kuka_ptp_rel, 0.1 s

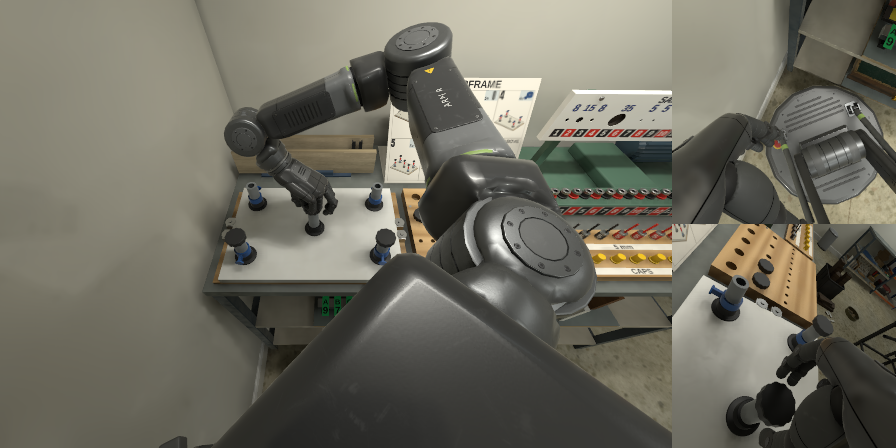R joints 98 47 -113 101 105 -106 -158, 356 -300 949, 0 0 -100, -86 -51 0, 54, tips 15 12 124, 24 81 125, 6 81 125, -10 40 66, -21 39 60. L joints -35 10 -4 139 22 -101 28, 101 145 789, -61 -35 -71, -75 -2 66, 96, tips 15 12 123, 21 -106 124, 4 -106 125, -13 -107 122, -28 -104 102. Torso joints 339. Base. Head -46 54. Camera 46 -54 1421, 40 -42 -81, -72 -69 1

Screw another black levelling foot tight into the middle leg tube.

R: GRIP(51.7)
R: SET_thumb({thumb_x -0.1, thumb_y 2.9, thumb_z 0.0})
R: SET_index({index_x 0.0, index_y -3.2, index_z 0.0})
R: SET_middle({middle_x 0.0, middle_y -2.5, middle_z 0.0})
